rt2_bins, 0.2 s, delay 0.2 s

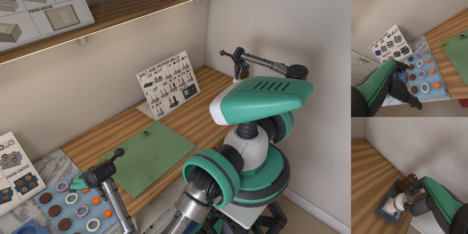R 435 -615 185, -1 0 -100, 15 -99 0, 19, tips 14 30 124, 24 64 125, 6 63 125, -10 43 56, -22 42 51. L 342 480 239, 0 0 -100, -96 -26 0, 96, tips 15 12 123, 21 -106 124, 4 -106 125, -13 -107 122, -28 -104 102. Base. Camera -231 654 1037, 52 -55 -65, -73 -69 0

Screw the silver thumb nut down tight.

0 128 128 128 128 128 128 184 128 125 128 128 131 128 128 132 128 128 128 128 128 128 128 128 128 128 128 128 128 0 128 128 128 128 128 128 128 128 128 128 128 128 128 128 128 128 128 128
